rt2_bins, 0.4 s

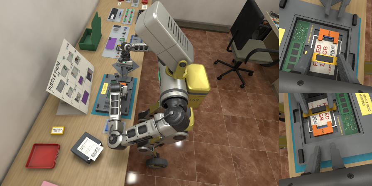R 313 -247 49, 5 54 -84, 100 -9 0, 21. L 324 -134 43, -6 -58 -81, -100 10 0, 53. Base. Camera 236 531 951, -4 -58 -82, -100 -2 6

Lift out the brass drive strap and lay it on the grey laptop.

0 128 128 123 128 128 128 206 128 128 124 128 127 129 132 128 128 128
